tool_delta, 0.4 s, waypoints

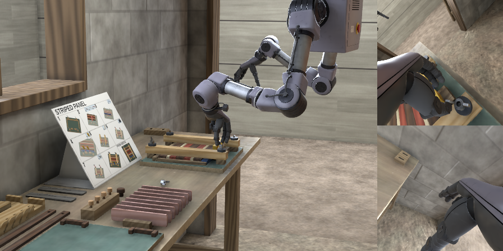R 287 360 2781, 0 100 0, -89 0 46, 96, tips 15 -12 123, 26 105 124, 5 106 125, -16 106 122, -40 102 103. L 129 499 2144, 0 100 -1, -53 -1 -85, 41, tips 14 -17 124, 23 -73 125, 5 -73 125, -11 -40 66, -27 -38 59. Base. Camera 597, 0 20 98, 100 -1 0

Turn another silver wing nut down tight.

R500499500t500500500i500500500r500500500 L528492500501500484495t501495500i500500500m500500500r500500500l500500500 B500500500
